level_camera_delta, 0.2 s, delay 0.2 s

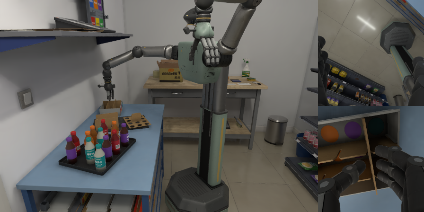R -452 523 1774, 0 99 11, -2 -11 99, 15, tips 0 -17 144, 23 15 146, 0 15 146, -23 16 146. L 181 94 899, 0 100 0, -45 0 90, 126, tips 0 76 145, 23 -74 147, 0 -74 147, -23 -74 147. Base. Camera 636, 0 32 95, 100 1 0

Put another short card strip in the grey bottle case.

R504477434500492500510t500496500i500505500m500505501r500504501 L500500500500500500500 B500500500
